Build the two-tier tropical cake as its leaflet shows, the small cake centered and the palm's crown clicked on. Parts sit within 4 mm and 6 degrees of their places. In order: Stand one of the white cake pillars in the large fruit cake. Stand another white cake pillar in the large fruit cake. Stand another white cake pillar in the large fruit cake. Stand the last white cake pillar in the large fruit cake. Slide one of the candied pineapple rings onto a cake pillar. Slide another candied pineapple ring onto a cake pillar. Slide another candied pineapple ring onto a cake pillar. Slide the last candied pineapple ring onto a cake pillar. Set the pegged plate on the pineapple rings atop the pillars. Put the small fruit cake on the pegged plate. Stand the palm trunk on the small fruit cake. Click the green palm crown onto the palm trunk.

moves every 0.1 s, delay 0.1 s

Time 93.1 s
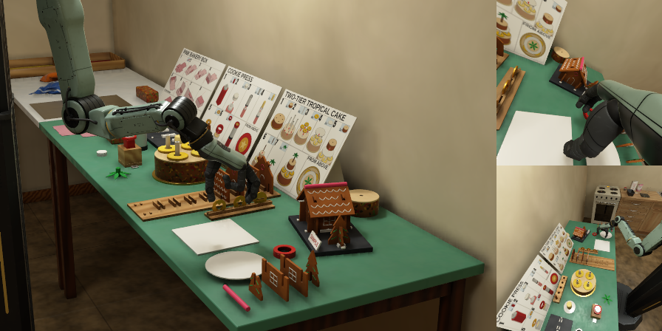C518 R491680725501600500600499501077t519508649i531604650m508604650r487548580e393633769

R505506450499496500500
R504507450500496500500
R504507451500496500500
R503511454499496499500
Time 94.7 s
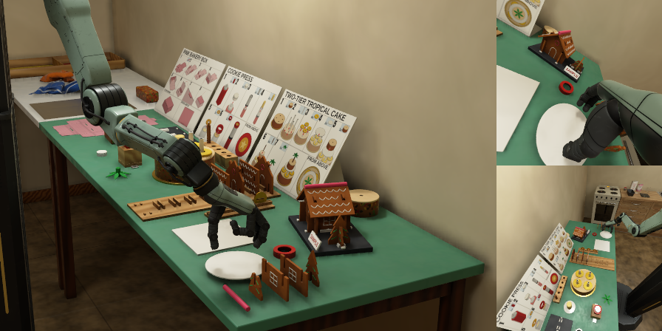C518 R493692687501600500599499514105t519494648i530621645m508615647r486547589e409620743

Rt500470480i497527484m498533482r498597528
Rt500485487i499514490r501571500
Rt501494494m499508494r501536487
Rt501498497r500516491
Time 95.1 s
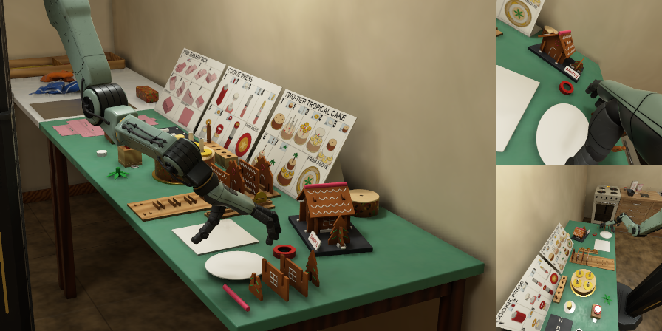C518 R494692687501600500599499514115t519457627i527655627m505654628r484644629e409620743

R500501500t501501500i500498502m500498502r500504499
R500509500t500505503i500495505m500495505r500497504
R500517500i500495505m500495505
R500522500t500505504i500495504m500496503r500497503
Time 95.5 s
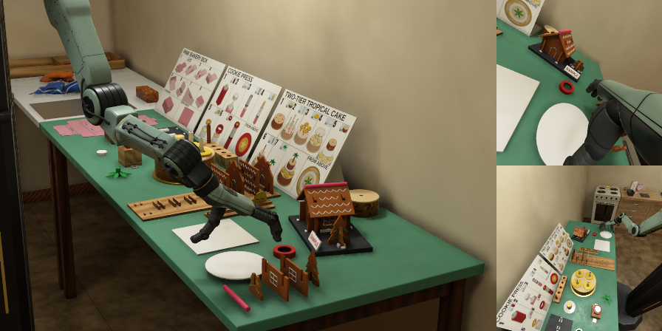C518 R493695688501600500599499514115t520460628i527652630m505652631r484651627e409619742

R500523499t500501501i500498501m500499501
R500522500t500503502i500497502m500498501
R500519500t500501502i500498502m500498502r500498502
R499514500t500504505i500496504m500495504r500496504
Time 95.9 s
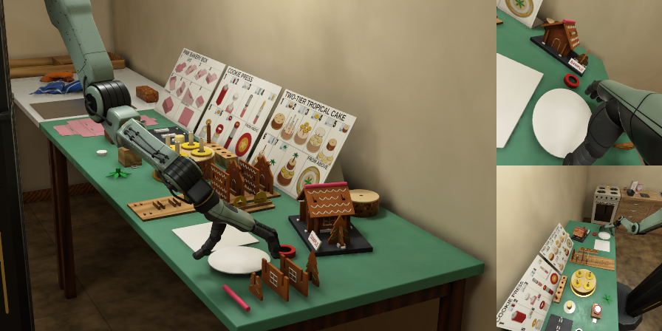C518 R494705687501600501599499514115t520463631i527648633m505649633r484649629e412616738

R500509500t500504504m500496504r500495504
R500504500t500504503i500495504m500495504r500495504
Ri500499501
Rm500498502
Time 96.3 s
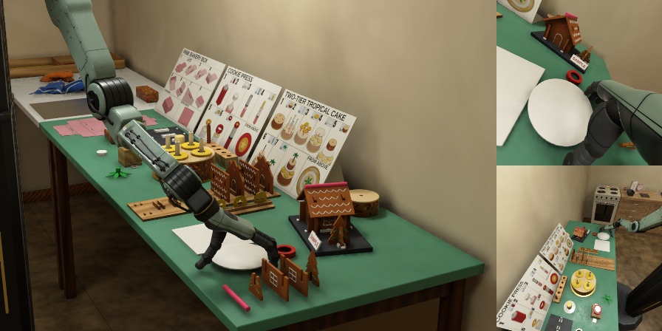C518 R494708687502600500599498514115t520468636i527646635m505643638r484644634e413615737

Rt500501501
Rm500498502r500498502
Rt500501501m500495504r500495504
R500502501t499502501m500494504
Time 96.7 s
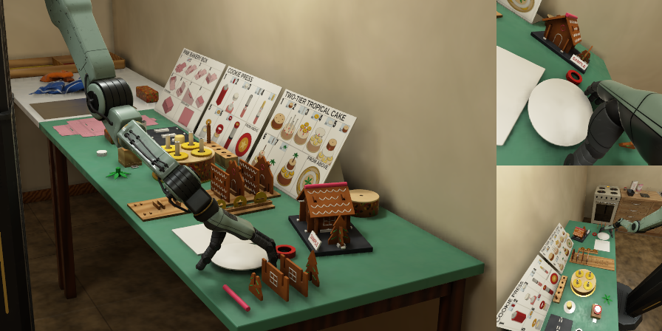C518 R494708687502600500599498514115t520470637i527648634m505641640r484642636e413615737

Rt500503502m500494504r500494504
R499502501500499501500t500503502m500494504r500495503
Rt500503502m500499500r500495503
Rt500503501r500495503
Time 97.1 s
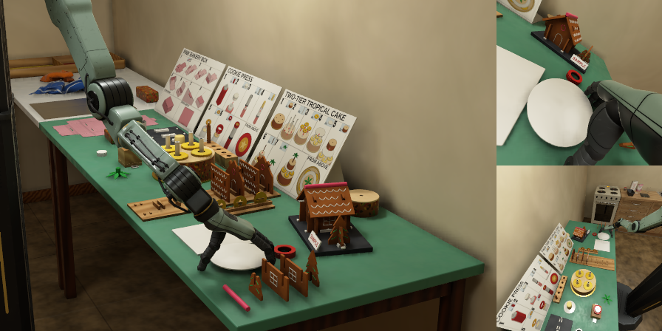C518 R494708687502600500599498515115t520473640i527647635m505635645r484634641e413615737

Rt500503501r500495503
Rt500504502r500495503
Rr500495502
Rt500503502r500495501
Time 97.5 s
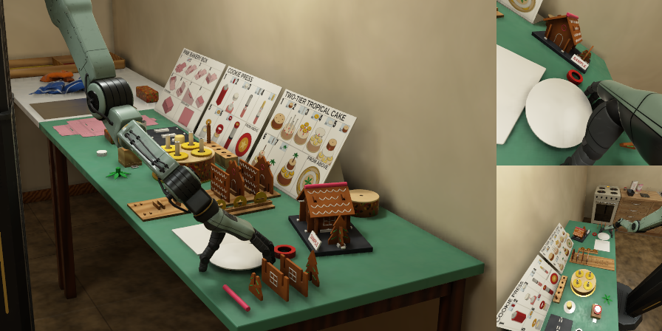C518 R493708687502600500599498515115t519476641i527647635m505636644r484628644e413615737

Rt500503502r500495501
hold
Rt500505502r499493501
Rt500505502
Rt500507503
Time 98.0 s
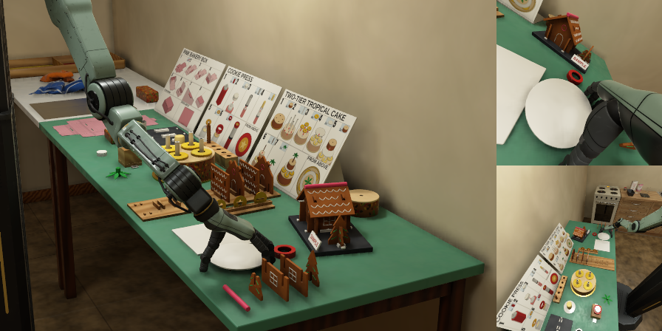C518 R494708687502600500599498515115t519478643i527646635m505636644r484622645e413615737

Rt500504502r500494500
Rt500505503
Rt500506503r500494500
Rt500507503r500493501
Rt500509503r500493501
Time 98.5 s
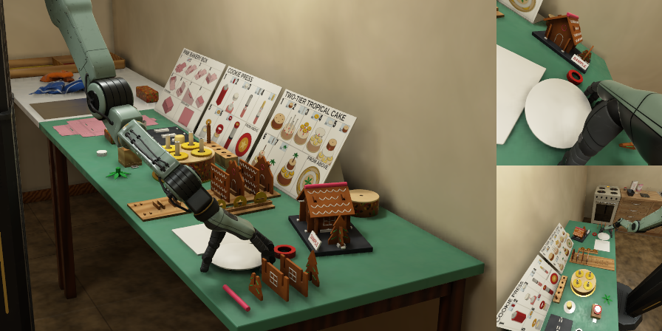C518 R493708687501600500599499515115t520480645i527646635m505636644r484617645e413615737

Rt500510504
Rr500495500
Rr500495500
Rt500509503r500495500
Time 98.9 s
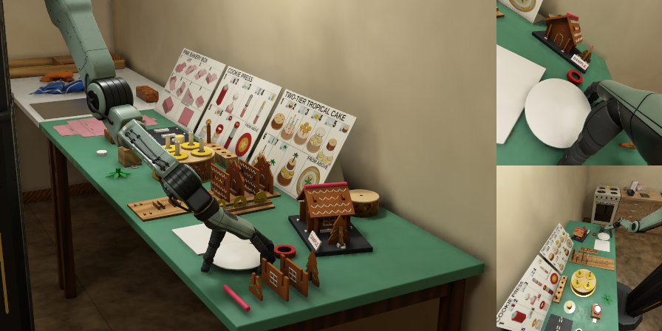C518 R493708687501600500599499515115t520482646i527646635m505636644r484612645e413615737

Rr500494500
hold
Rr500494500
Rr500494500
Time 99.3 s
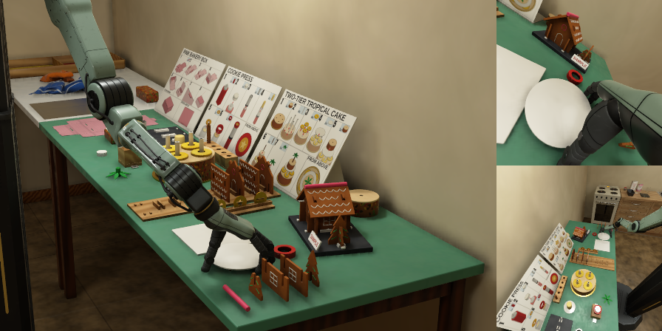C518 R493708687501600500599499515115t520483646i527646635m505636644r484606645e413615737

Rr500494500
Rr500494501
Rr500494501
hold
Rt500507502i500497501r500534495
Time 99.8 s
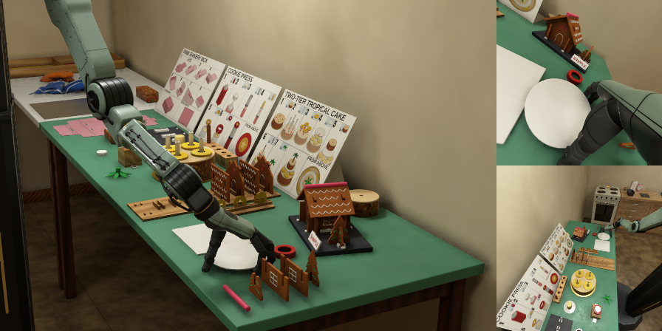C518 R493707687501600500599499515115t520483646i527646635m505636644r484600646e413615737

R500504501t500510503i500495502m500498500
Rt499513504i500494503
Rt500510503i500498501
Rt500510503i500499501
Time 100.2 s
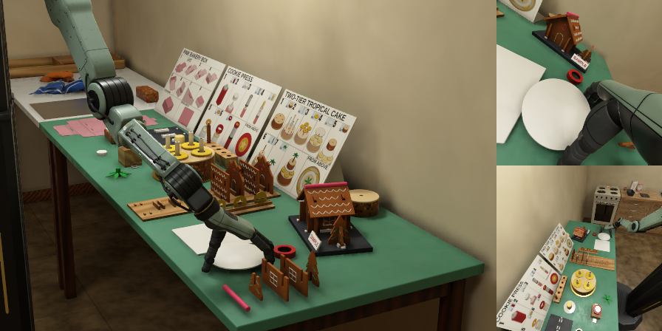C518 R493708687500600500599500515115t520485647i527641638m505634644r483635641e414615737

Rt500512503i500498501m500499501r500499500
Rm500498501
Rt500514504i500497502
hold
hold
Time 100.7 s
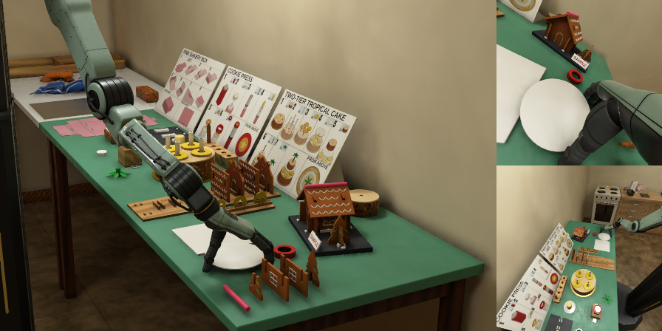C518 R493708687500600500599500515115t520486647i527639639m505633644r484634641e414615737

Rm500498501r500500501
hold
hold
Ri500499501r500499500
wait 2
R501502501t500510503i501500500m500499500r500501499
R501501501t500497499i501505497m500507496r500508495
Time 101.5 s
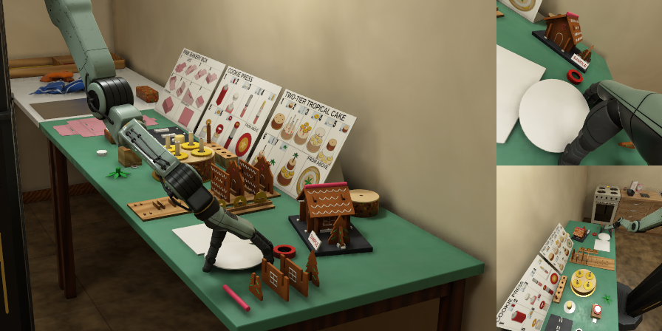C518 R493707687500600500599500515115t520487648i527638640m505632645r484633641e413615737

R501500501t501481489i500510493m500513491r500511492
R501498502t506475484i500511492m500513491r500514489
R500492503500502499500t499479483m500511491r500511491
R500487506500504499500t497491491m500507495
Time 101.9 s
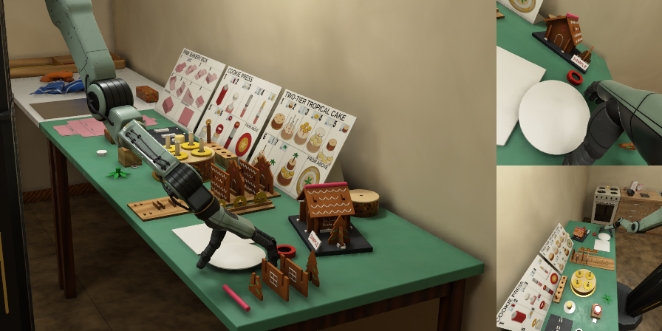C518 R494706688501600500599499514115t521464634i527649632m505646635r483648630e412617739

R499490513500507499500t498498497
R499496520500510500500t500501500
R499499523500512500500
R499499522500512500500
